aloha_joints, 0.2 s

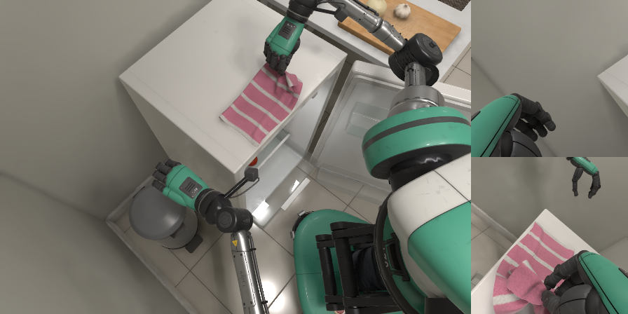R joints -45 57 85 103 112 -98 -59, 291 -536 928, 0 0 -100, 68 73 0, 0, tips 18 53 119, 22 62 127, 3 50 123, -13 50 122, -27 52 109. L joints 96 9 -86 91 22 -46 66, 591 -218 939, 43 -36 -83, -64 52 -56, 39, tips 15 -20 124, 21 -74 125, 4 -74 125, -13 -74 122, -28 -77 109. Torso joints 157. Camera 425 42 1637, 2 -40 -92, -100 5 -5
[1.675, 0.158, -1.494, 1.581, 0.382, -0.808, 1.160, 0.41, 0.015, -0.020, 0.124, 0.021, -0.074, 0.125, 0.004, -0.074, 0.125, -0.013, -0.074, 0.122, -0.028, -0.077, 0.109, -0.778, 0.991, 1.486, 1.795, 1.960, -1.715, -1.032, 0.00, 0.018, 0.053, 0.119, 0.022, 0.062, 0.127, 0.003, 0.050, 0.123, -0.013, 0.050, 0.122, -0.027, 0.052, 0.109, 0.157]

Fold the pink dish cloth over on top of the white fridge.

[1.674, 0.159, -1.494, 1.581, 0.382, -0.807, 1.160, 0.41, 0.015, -0.019, 0.124, 0.021, -0.074, 0.125, 0.004, -0.074, 0.125, -0.013, -0.075, 0.121, -0.028, -0.077, 0.109, -0.757, 1.036, 1.524, 1.801, 1.977, -1.736, -0.969, 0.00, 0.021, 0.079, 0.101, 0.020, 0.033, 0.113, 0.004, 0.043, 0.119, -0.013, 0.050, 0.122, -0.027, 0.052, 0.109, 0.157]
